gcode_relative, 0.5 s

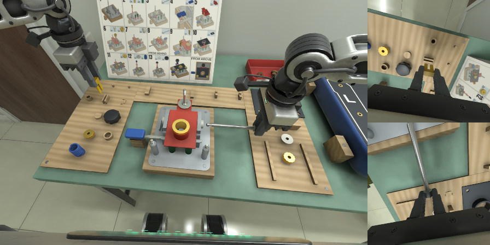R 357 -194 63, 0 0 -100, 100 -7 0, 17. L 502 290 95, -1 -1 -100, 100 -6 0, 23. Base. Head 2 55. Camera 112 2 430, 57 2 -82, 3 -100 0

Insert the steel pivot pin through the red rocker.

T1 G91 G1 X1.6 Y17.3 Z-0.8 A-0.1 B0.0 C0.5 S0.0
T2 G91 G1 X0.0 Y0.0 Z0.0 A0.0 B0.0 C0.0 S0.2
